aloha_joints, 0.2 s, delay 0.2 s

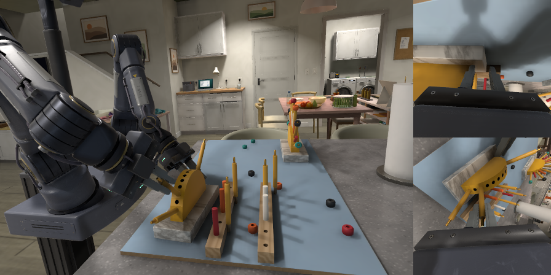R joints 31 11 -1 100 33 63 -22, 448 -318 146, 39 60 -70, 32 62 71, 12. L joints -60 43 -17 117 -109 24 132, 450 -87 55, 70 -21 -68, 26 97 -2, 30. Torso joints 526. Base. Camera 648 -762 361, -23 94 -25, 97 22 -7
[-1.052, 0.758, -0.300, 2.046, -1.895, 0.424, 2.303, 0.27, 0.536, 0.192, -0.022, 1.752, 0.577, 1.096, -0.378, 0.11, 0.526, 0.000, 0.000, 0.000]

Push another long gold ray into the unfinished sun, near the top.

[-1.050, 0.789, -0.309, 2.038, -1.863, 0.407, 2.269, 0.27, 0.538, 0.191, -0.024, 1.739, 0.577, 1.111, -0.372, 0.27, 0.525, 0.000, 0.000, 0.000]
